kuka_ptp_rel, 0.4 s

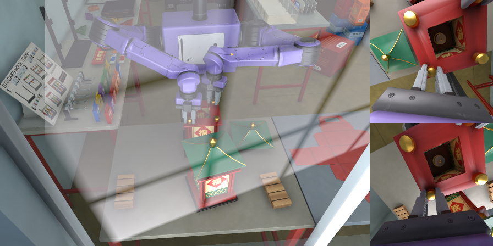R joints 127 28 58 114 -42 -79 104, 420 -70 209, 0 0 -100, 18 98 0, 23. L joints 100 32 87 130 -49 -104 -77, 309 38 210, 0 0 -100, -47 -88 0, 24. Torso joints 773. Base. Camera 1232 -91 971, -72 0 -69, 4 100 -4

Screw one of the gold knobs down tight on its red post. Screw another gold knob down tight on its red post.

R: PTP_REL {A1 -4.51, A2 2.34, A3 4.51, A4 0.02, A5 -2.01, A6 -4.68, A7 -20.02}
R: GRIP(37.7)
L: PTP_REL {A1 4.85, A2 -0.41, A3 -3.84, A4 0.00, A5 0.07, A6 4.99, A7 20.84}
L: GRIP(38.5)
